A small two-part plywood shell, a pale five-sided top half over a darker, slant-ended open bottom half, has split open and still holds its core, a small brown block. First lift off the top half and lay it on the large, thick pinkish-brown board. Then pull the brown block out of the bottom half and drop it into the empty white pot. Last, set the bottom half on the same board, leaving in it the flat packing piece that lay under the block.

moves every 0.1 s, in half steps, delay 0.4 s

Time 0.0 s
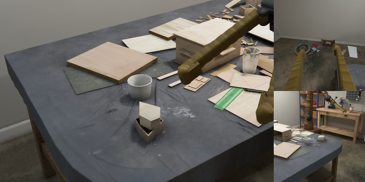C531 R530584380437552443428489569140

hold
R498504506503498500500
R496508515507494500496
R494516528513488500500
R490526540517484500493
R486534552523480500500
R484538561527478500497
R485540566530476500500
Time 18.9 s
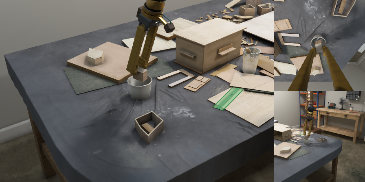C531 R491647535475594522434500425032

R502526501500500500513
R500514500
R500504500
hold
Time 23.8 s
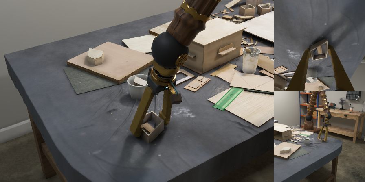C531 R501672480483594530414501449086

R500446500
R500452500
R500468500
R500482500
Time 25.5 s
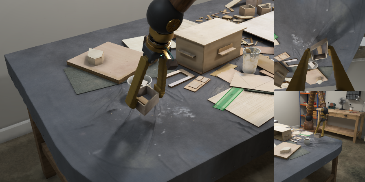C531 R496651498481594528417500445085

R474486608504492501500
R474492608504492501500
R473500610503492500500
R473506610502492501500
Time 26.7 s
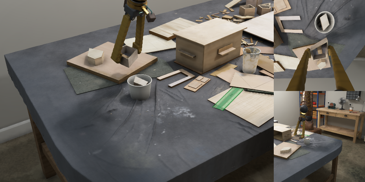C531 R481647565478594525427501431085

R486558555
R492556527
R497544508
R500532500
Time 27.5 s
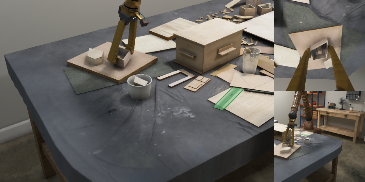C531 R473664595476594525433502426085

R500500500500500500516
hold
hold
hold
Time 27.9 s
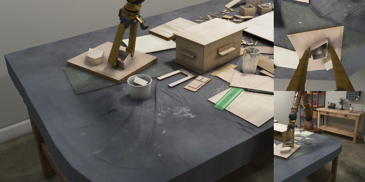C531 R473665595476594525433503426085

hold
hold
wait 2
R502492497
R505478494
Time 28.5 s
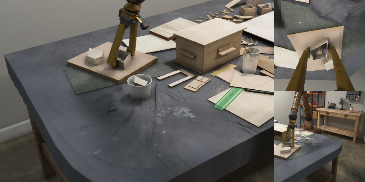C531 R473666595476594525433502426102

R511456488500500500506
R518438483
R527424478500500500523
R537416470
R546422465498500499530
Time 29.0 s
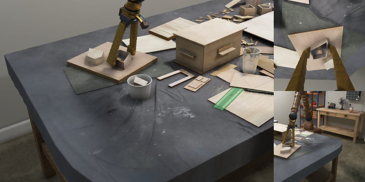C531 R474662594476594525433502426102

R549438464
R544456471498500499519
R533470480
R520484487
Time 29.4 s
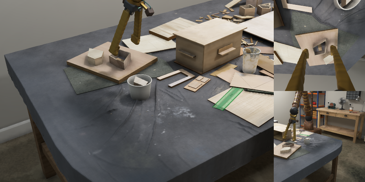C531 R481646589475594525433502426117

hold
hold
hold
hold
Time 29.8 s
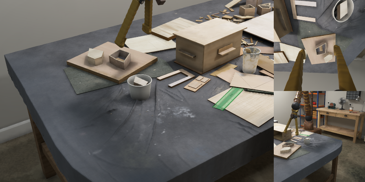C531 R489638583475594525433502426140

hold
hold
hold
hold
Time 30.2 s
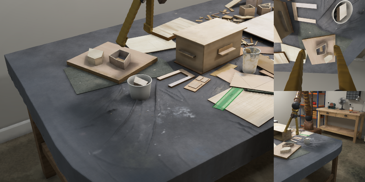C531 R489637583476594524433502426140

hold
hold
hold
hold
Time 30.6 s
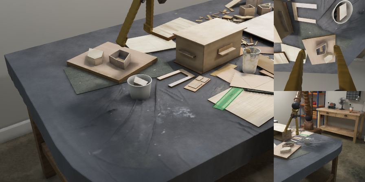C531 R489637583476594524433502426140

hold
hold
hold
hold
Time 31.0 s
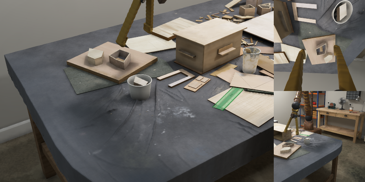C531 R489637583476594524433502426140

done
